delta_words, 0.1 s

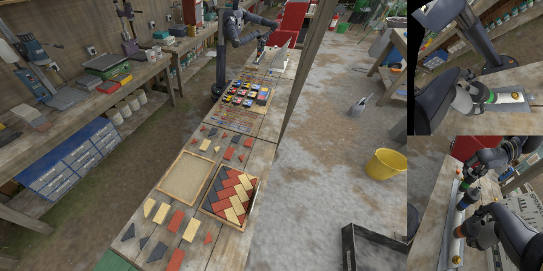R 658 803 2251, 0 100 0, 77 0 64, 48, tips 15 17 124, 24 80 125, 6 80 125, -10 40 64, -21 39 58. L 757 801 2449, 0 100 0, 100 0 -6, 60, tips 15 -9 124, 24 -85 125, 6 -84 125, -10 -40 63, -22 -39 58. Base. Camera 959, -4 72 69, 100 5 0

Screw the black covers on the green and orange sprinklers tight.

R right 0 cw 7 close 16t502518497i499491499m500491499r500500497l501500498 L right 0 close 1t500500500i500500500m500500500r500500502l500500500 B500500500
